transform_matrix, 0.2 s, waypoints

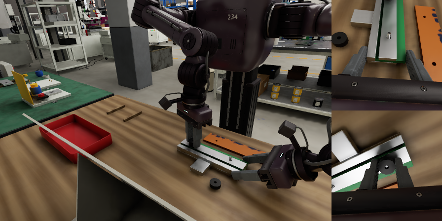R 469 87 890, 0 0 -100, -36 -93 0, 27. L 470 243 870, 0 -85 -53, -100 1 0, 63. Base. Camera 894 366 1240, -67 -60 -43, -65 76 -5
right matrix: 0.933 -0.360 0.000 0.469 -0.360 -0.933 0.002 0.087 -0.001 -0.002 -1.000 0.890; gripper: 0.027
left matrix: -0.003 -1.000 -0.004 0.470 -0.526 0.005 -0.850 0.243 0.850 -0.001 -0.526 0.870; gripper: 0.063
base: 0.000 0.000 0.000

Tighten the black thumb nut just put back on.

right matrix: 0.311 -0.950 0.001 0.469 -0.950 -0.311 0.000 0.087 0.000 -0.001 -1.000 0.891; gripper: 0.012
left matrix: 0.000 -1.000 -0.005 0.470 -0.523 0.004 -0.853 0.243 0.853 0.002 -0.523 0.870; gripper: 0.048
base: 0.001 0.000 0.000
